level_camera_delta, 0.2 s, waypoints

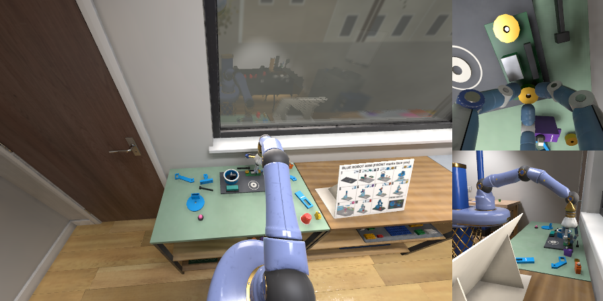R 220 773 668, 0 100 1, 67 0 74, 21, tips 0 -18 146, 16 10 147, -16 10 145. Base. Camera 1623, 0 66 75, 100 0 0

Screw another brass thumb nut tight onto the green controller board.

R501497499500398500504t500497500i503501500m498502500 B500500500
